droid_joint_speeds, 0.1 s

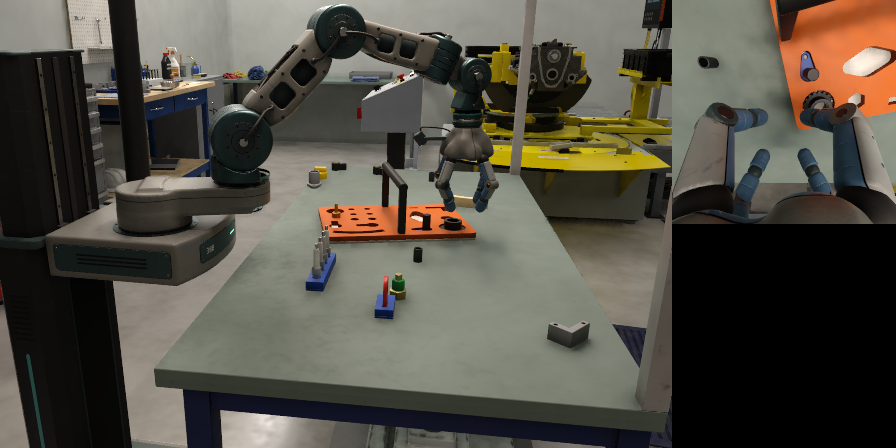R joints -19 -7 37 77 1 65 -23, 642 258 98, 3 1 -100, 67 74 3, 64, tips 0 -42 157, 41 0 157, 0 41 158, -42 0 157. Torso joints 591. Base. Camera 613 -1022 436, -18 94 -30, 98 19 0

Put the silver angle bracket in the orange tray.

[0.17, 0.16, -0.12, 0.19, 0.14, -0.14, 0.29, 0.60, 0.000, 0.000, 0.000, 0.000, 0.000, 0.000, 0.000, 0.000, 0.000, 0.000, 0.000, 0.000, 0.000, 0.000, 0.000, 0.00]
